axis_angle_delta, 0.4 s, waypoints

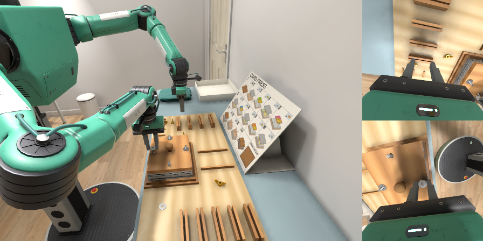R 460 -151 910, 0 0 -100, -100 0 0, 23. L 590 133 923, 0 0 -100, 0 -100 0, 40. Base. Camera 575 -731 1360, 0 86 -51, 100 -5 -7

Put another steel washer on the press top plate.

right position: 0.0 0.0 -0.5; rotation: -0.68 -0.70 0.21 0.1; gripper: 2.1
left position: 0.0 0.0 0.0
base: 0.0 0.0 0.0
